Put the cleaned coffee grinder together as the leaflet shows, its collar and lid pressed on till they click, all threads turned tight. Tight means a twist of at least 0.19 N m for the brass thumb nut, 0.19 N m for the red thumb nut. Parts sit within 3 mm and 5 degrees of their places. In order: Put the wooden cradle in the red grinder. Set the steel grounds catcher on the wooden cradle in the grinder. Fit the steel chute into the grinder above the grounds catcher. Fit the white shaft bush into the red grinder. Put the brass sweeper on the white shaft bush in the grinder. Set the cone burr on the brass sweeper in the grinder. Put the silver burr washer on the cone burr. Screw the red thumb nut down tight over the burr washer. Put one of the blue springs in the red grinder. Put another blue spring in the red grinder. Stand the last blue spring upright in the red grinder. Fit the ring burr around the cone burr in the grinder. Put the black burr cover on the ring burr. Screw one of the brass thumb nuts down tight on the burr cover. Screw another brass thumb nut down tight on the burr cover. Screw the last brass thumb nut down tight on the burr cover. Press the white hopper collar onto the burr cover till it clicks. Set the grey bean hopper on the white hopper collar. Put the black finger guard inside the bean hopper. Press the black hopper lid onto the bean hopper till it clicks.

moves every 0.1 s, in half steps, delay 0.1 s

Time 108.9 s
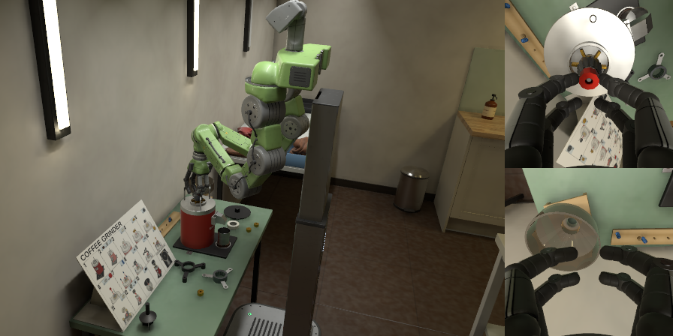C523 R450718734475597506475500403024t518480630i518520631m482520631r482480631e534668695 L451703659490599490573500432022t518518647i518481647m482484646r482515646e504667609

Lt500484494i500523490m500517492r500482492
L502498498t500483493i500524490
hold
hold
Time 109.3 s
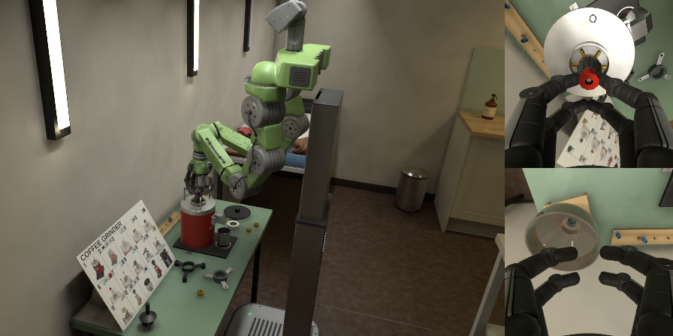C523 R450718734475597506475500403024t518480630i518520631m482520631r482480631e534668695 L451703659490599490573500431018t518517646i518483646m482493642r482505642e504667609

L497498503500548500500
Re500502500 L494498510500596500500e508494490
L495500513500618500500
L499500513500618500500
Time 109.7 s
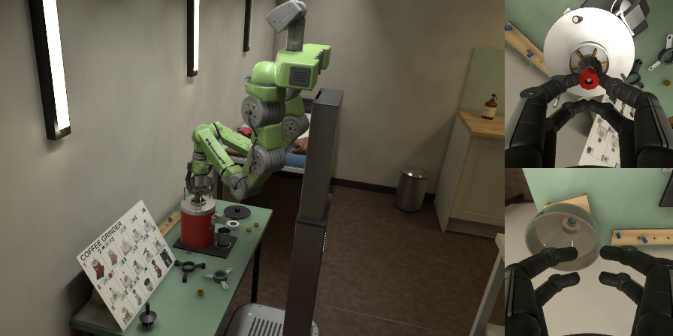C523 R450719734475597506475500403024t518480630i518520631m482520631r482480631e534668695 L450703660488599493547500411018t519517646i518483646m482493642r482505642e505667608

L503498514502618502500
L505498513502618502500
L509500512500618500500
L513500511500618500500
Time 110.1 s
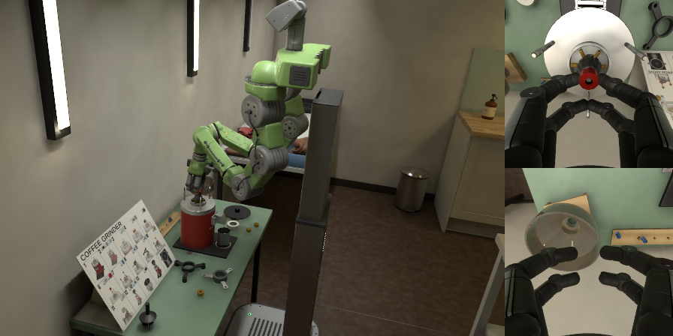C523 R450719734475597506475500403024t518480630i518520631m482520631r482480631e534668695 L450703664487599505464500407018t519516646i518483646m482493642r482505642e507666606

L514498509500618500500
L517498504502618500500
L519498502502618500500
L518500498500618500500
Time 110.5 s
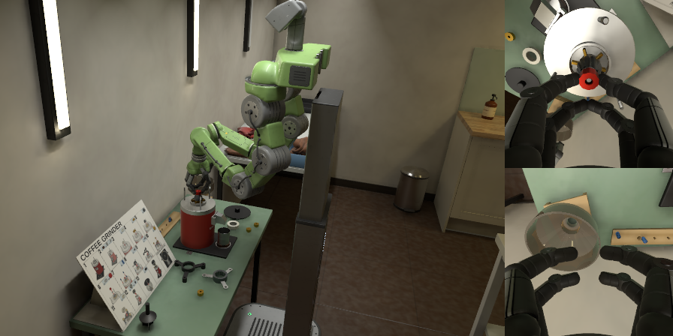C523 R449719734475597506475500403024t518480630i518520631m482520631r482480631e534668695 L452703666496599513406500466018t519516646i518483646m482493642r482505642e506664605

L518500496500620502500
L519498492500620502500
L516498488500618500500
L513500487500618500500
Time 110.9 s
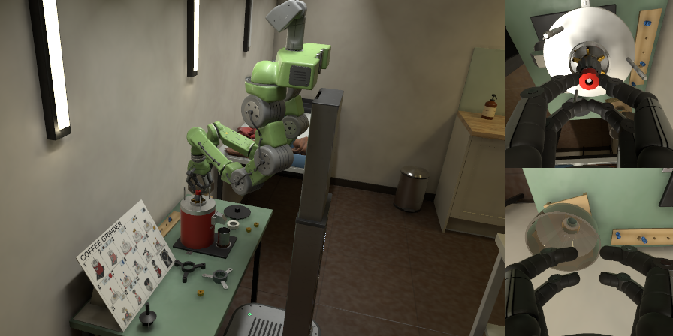C523 R450718734475597506475500403024t518480630i518520631m482520631r482480631e534668695 L456703666506599512413500549018t519517646i518483646m482493642r482505642e505660606

L511500483500618500500
L508498482500620500500
L504500481500618500500
L500500482500618500500
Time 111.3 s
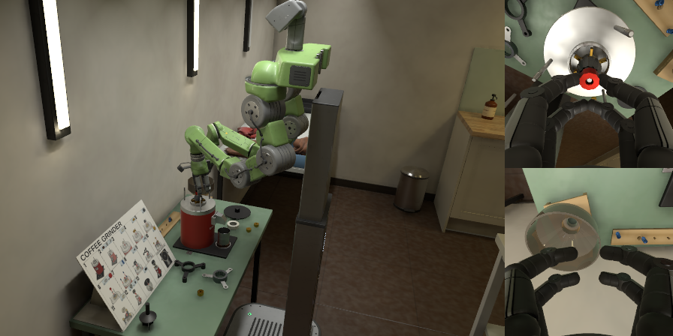C523 R450718734475597506475500403024t518480630i518520631m482520631r482480631e534668695 L458703663514599502479500598018t519517646i518483646m482493642r482505642e504654607

L496500482502620500500
Re500502500 L494500483502620500500e501464504
Re500504500 L491498486500618502500e502472502
L489500488500612502500t500488495i499517493m500508497r500492497
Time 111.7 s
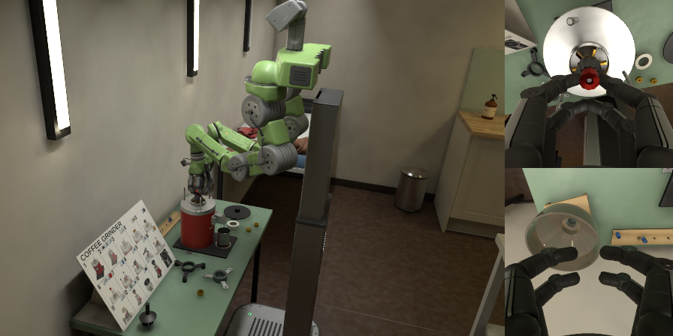C523 R450718734475597506475500403024t518480630i518520631m482520631r482480631e534668695 L458704659511599492560500580018t519517646i518483646m482493642r482505642e503647609

L492500492500574500500t500496499i500506498m500503499r500497499
L497498497500534500500t500501500i500499500m500499500r500501500
L502498498500506500500t500501500i500499500m500499500
L504498499500486500500t500501500i500498500m500498500r500502500
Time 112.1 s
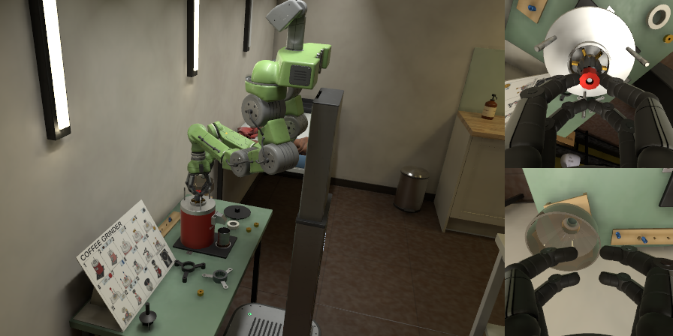C523 R450718734475597506475500403024t518480630i518520631m482520631r482480631e533668695 L456703658505599487593500536020t519518647i518482646m482492642r482506643e504644609

L507500503500444500500t500502500i500498500m500498500r500502500
L512500508500404500500r500502500
L512498509500382500500
L511498512500376500500m500497501r500503501
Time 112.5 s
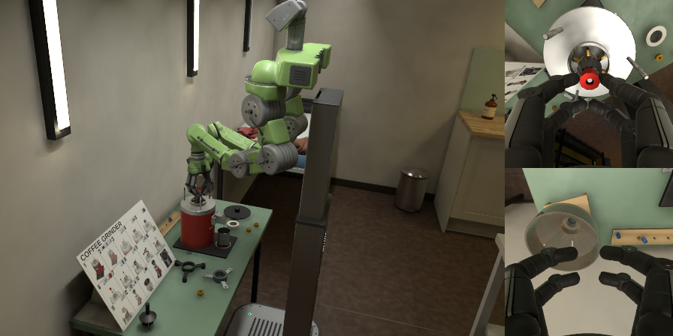C523 R450718734475597506475500403024t518480630i518520631m482520631r482480631e533668695 L457704659509599490575500567025t519521647i518480647m482490642r482508643e503646609

L507498515500376500500m500494502r500508502
L506500515500376500500m500492503r500510503
L499500515500376500500m500492503r500509503
L497500513500376500500r500506502
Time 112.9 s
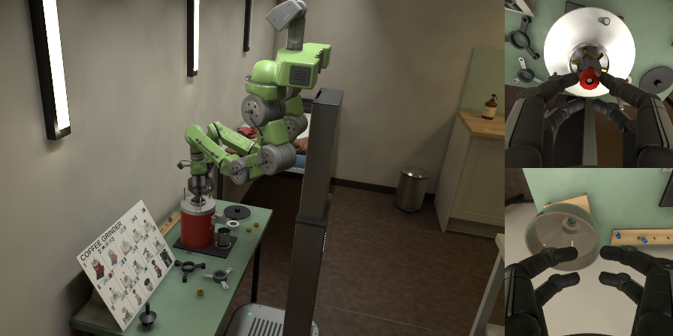C523 R450718734475597506475500403024t518480630i518520631m482520631r482480631e533668695 L458703662513599500495500600025t519521647i518480647m482485644r482514644e504653608

L492498512500378500500
L490498510500378498500m500498501r500502501
L487498507500376498500
L486500503500374500500
